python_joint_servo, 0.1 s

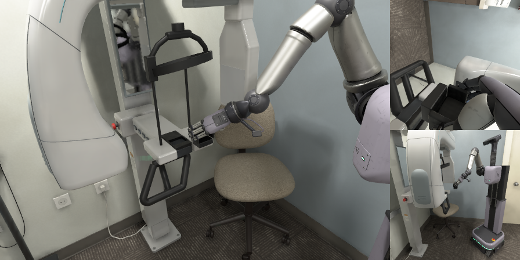R joints 155 -1 18 121 37 30 -93, 545 -87 1105, 55 -54 -64, 70 72 0, 63, tips 13 3 105, 18 78 105, 3 78 105, -10 78 102. Torso joints 836. Camera 405 608 1483, 21 -87 -46, -98 -21 -5
arm.servo_j([2.708, -0.016, 0.311, 2.119, 0.638, 0.530, -1.628])
arm.gripper.move(0.063)
arm.move_thumb(0.013, 0.003, 0.105)
arm.move_index(0.018, 0.078, 0.105)
arm.move_middle(0.003, 0.078, 0.105)
arm.move_ring(-0.010, 0.078, 0.102)
torso.move(0.836)

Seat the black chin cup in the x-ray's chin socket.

arm.servo_j([2.643, 0.025, 0.272, 2.053, 0.575, 0.514, -1.635])
arm.gripper.move(0.048)
arm.move_thumb(0.013, 0.028, 0.103)
arm.move_index(0.018, 0.064, 0.106)
arm.move_middle(0.003, 0.072, 0.105)
arm.move_ring(-0.010, 0.074, 0.102)
